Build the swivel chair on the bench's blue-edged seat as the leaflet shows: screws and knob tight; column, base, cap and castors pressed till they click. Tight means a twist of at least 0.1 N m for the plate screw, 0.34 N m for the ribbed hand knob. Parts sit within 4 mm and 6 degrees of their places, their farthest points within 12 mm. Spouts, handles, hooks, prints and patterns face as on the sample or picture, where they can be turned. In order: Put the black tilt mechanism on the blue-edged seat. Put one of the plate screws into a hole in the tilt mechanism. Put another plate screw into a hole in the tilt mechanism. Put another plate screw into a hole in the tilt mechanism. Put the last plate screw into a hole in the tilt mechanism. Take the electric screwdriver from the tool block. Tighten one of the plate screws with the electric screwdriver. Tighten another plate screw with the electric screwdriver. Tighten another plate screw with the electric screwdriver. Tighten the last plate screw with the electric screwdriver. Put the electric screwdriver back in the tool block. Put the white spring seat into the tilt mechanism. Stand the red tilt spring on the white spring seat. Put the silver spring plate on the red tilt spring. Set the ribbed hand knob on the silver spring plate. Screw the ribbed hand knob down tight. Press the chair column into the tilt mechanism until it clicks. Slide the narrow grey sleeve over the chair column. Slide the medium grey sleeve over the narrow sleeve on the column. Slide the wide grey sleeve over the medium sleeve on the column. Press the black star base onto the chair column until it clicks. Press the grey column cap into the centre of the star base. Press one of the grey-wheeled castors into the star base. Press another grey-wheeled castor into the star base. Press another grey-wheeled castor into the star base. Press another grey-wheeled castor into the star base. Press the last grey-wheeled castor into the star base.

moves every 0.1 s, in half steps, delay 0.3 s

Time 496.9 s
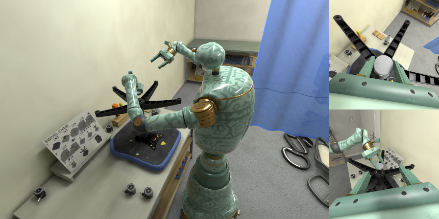C535 R479615551424537447437473573081e575637604 L447653525503571570600500496051e467647425

L498500501
L497502499
hold
hold
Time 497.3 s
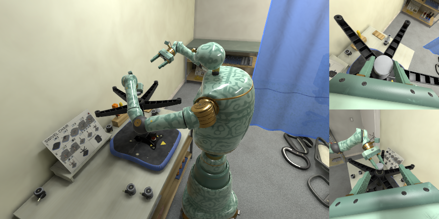C535 R479615551424537448437473573081e575637604 L447653525503571570600500496051e467647425

hold
L502524499
L502546499
L502546499
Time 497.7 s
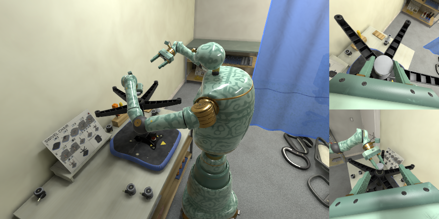C535 R479615551424537448437473573081e575637604 L447654525503571570600500496051e467647425

L502532499
L503516501
hold
hold
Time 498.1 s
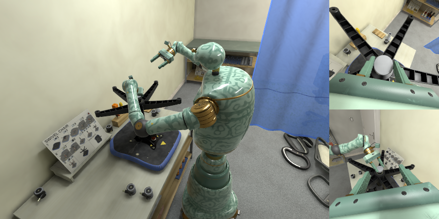C535 R479615551424537448437473573081e575637604 L447662524503571570600500496051e468651424

hold
hold
hold
L501498497
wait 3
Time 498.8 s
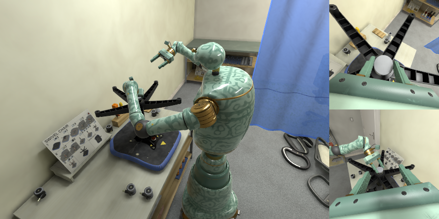C535 R479615551424537448437473573081e575637604 L447663525502571570600500496051e469653424

hold
L501504502
L501508502
L502508499
L501508497
L500508500
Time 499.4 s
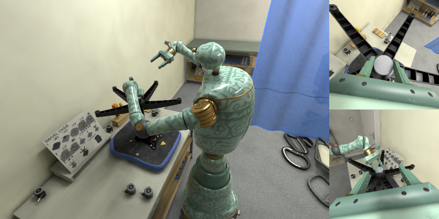C535 R479615551424537448437473573081e575637604 L447663525502571570600500496051e469653424

L500508500
L502508499
L502506499
hold
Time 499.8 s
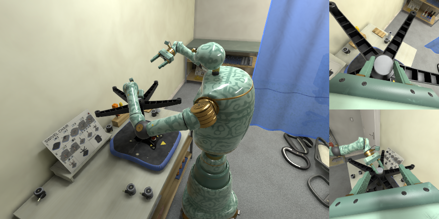C535 R479615551424537448437473573081e575637604 L447665525502571570600500496051e469654424

hold
hold
L500504500
L502508499
L502512499
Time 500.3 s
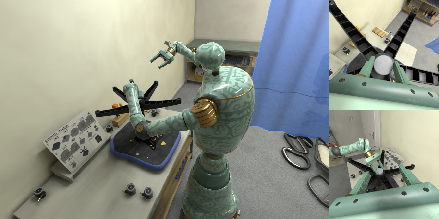C535 R479615551424537448437473573081e575637604 L447667525502571570600500496051e470655423

L500516500500500500500
L500520500
L502524499
hold
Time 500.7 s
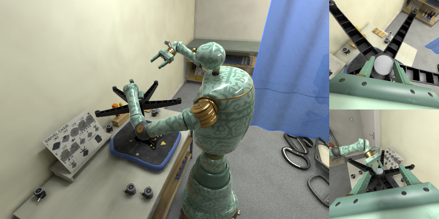C535 R479615551424537448437473573081e575636604 L447667525502570571600501496051e470655423

hold
L501518502
L501514502498500501512
L502512499
L501500502498500501500
